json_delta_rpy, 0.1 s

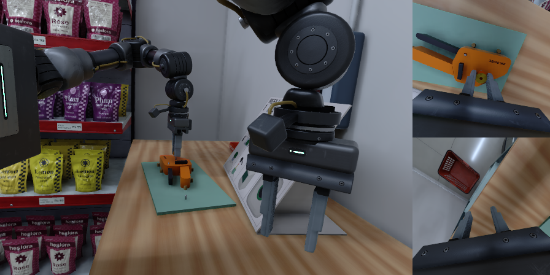R 619 -111 116, 0 0 -100, -86 51 0, 42. L 424 420 68, 0 0 -100, -33 94 0, 23. Base. Camera 503 -383 281, 2 98 -19, 100 -1 7

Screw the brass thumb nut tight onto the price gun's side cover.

{"left": {"position": {"x": -0.7, "y": -0.2, "z": -1.5}, "grip": 0.18}}
